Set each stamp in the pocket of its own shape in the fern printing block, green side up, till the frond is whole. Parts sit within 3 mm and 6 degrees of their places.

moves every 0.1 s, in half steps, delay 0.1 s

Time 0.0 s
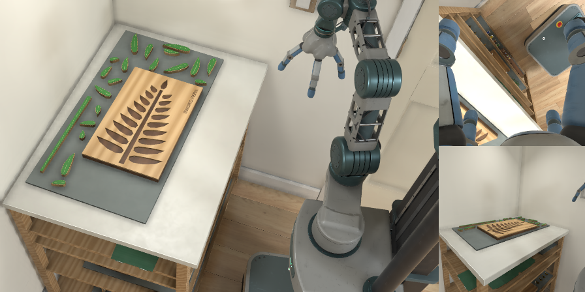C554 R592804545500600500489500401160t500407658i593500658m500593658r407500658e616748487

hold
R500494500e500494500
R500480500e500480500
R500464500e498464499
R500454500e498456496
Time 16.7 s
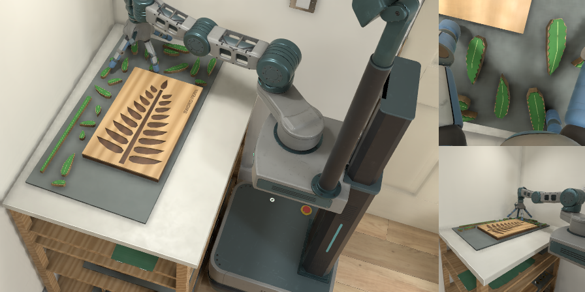C554 R454865612506599492438510578160t500408658i624500638m500592658r376500638e507807578

R514500492
R507498497
R500494500
R496482502
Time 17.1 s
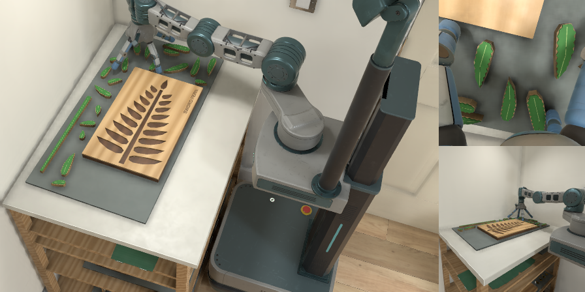C554 R457865611506600492438510578160t500408658i624500638m500592658r376500638e510807578

R499470502
R500460500
R500456500500496500500t500506500m500494500
R497468501501482503500t500512500m500488500
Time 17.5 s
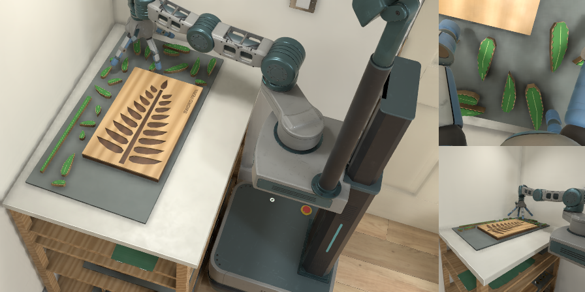C554 R456860611506600492438510578160t500408658i624500638m500592658r376500638e510802578

R494486506499464506500t500511500m500489500
R490498508498442511500t500511500m500489500e504518505
R487502511500426512500t500511500m500489500
R485502510502418513500t500511500m500490500e493522503
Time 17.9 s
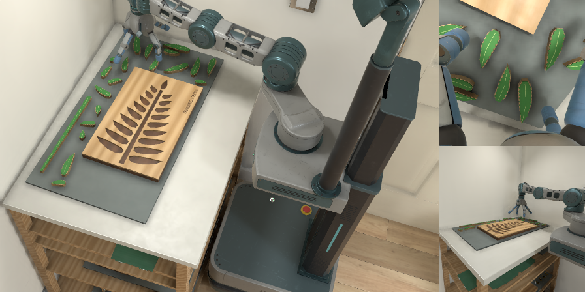C554 R455855613504600493420507559139t500421658i624500638m500579658r376500638e510800579

R487502513502418513500t500511500m500490500
R488502516502424513500t500511500m500490500e479516496
R493502524503432511500t500511500m500489500e461502491
R493502524505446508500t500511500m500489500e450498486
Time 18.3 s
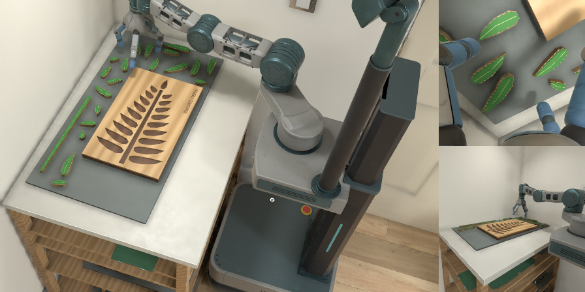C554 R452856616498600494400498505112t500436658i624500638m500567658r376500638e509805579

R497502524504464505500t500511500m500489500e455494482
R503500518503480502500t500512500m500489500e460494478
R505502508503490499500t500512499m500488499e474492477
Rt500513499m500487499
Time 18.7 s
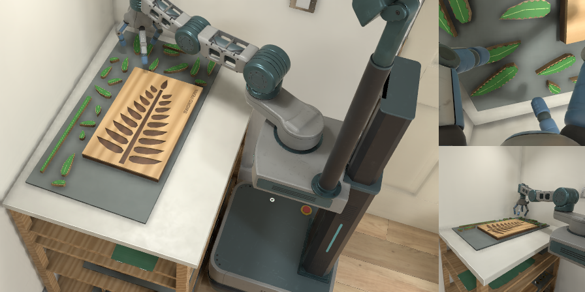C554 R452856621494600495404492474080t500453658i624500638m500552658r376500638e499805575

Rt500513500m500487500
Rt500511500m500488500
Rt500512500m500488500
Rt500505500m500488500
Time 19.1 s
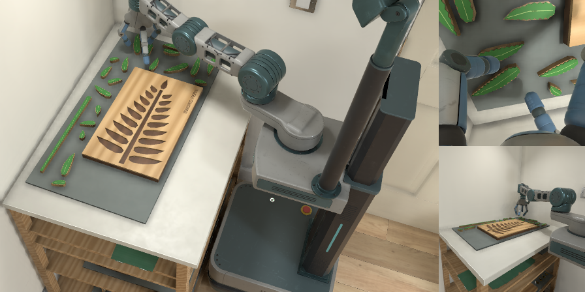C554 R452856621494600495404493473053t500467658i624500638m500539658r376500638e498804575

Rt500505500m500489500
Rt500504499i499500500m500495498r501500500
R500500493500508500500t500498501m500504500
R497498477499524497500t500471506m500530505
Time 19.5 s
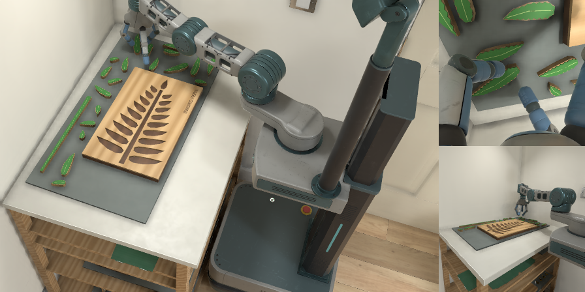C554 R452856621495600496404494473032t500475657i624500638m500526657r376500638e498804575

R498496468496544495500t500447504i501500500m500550504r499500500
R504496467495564492500t500448500i500500501m500553500r500500501
R511498478495578490500t500464494i501500500m500540495r499500500
R513498487496580488500t500481495
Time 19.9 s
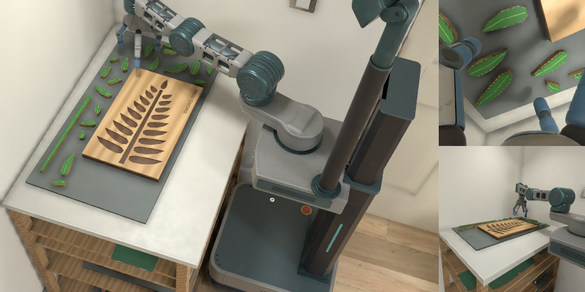C554 R452856615496600495400496504125t500426662i624500638m500570662r376500638e496802571

R516498500496580488500
R521498512496580488500
R524498522497580489500
R525498529499578490500m500501500
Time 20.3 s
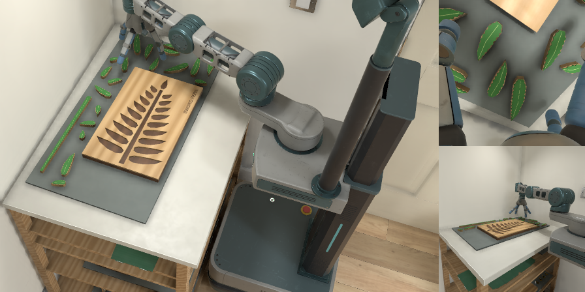C554 R455855615501600493420505559160t500407657i624500638m500592657r376500638e496798572

R523500528501566491500
R517500522500548493500
R508500514500528496500
R503500507
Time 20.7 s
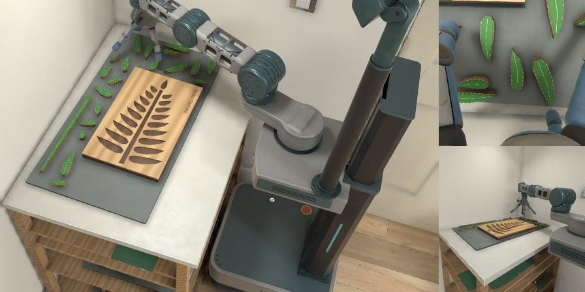C554 R460855620504600491457510590160t500407657i624500638m500593657r376500638e499796576

hold
hold
hold
R499510502
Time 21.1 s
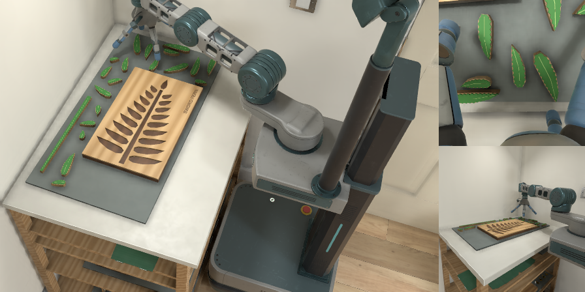C554 R461855621505600491461510592160t500407657i624500638m500593657r376500638e500796576

R501524503
R502534504
R501538503
R500534500
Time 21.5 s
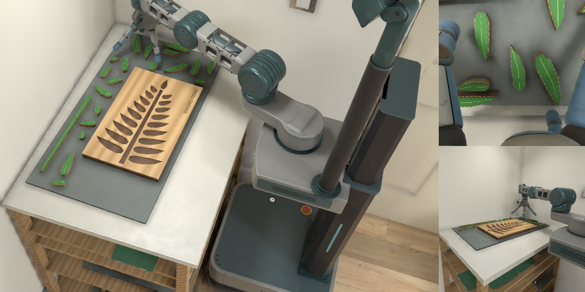C554 R461860621505599491461510592160t500407657i624500638m500593657r376500638e500800577

R498524499
R493512496
R488504493
R481500489
